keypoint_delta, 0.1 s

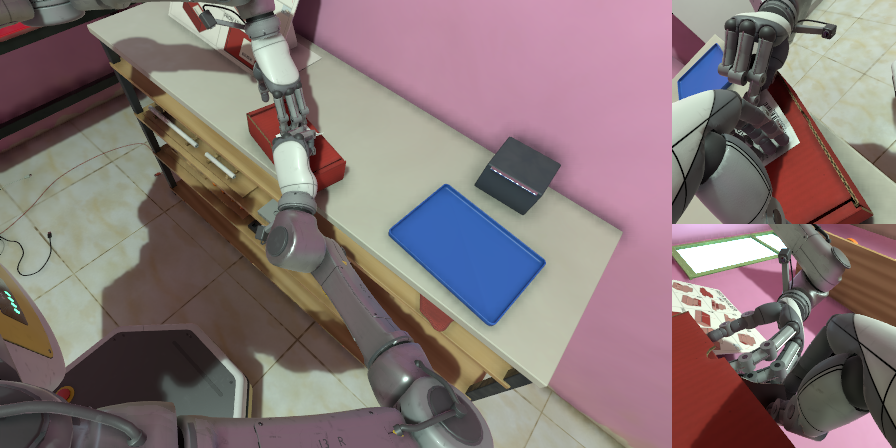R -14 524 522, 32 34 89, -39 -81 44, 0, tips 17 44 134, 18 54 135, 7 49 68, -11 47 60. L -82 535 604, -4 100 9, -58 -10 81, 82, tips 11 -2 133, 25 -100 135, 6 -100 135, -12 -101 131. Base. Camera 1372, 7 84 53, 100 -9 0

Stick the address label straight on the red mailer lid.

R500500500503504498499497502t502528486i506471484m500500500r500500500 L499506500496500505502502498t500500500i500500500m500499500r500500500 B500500500
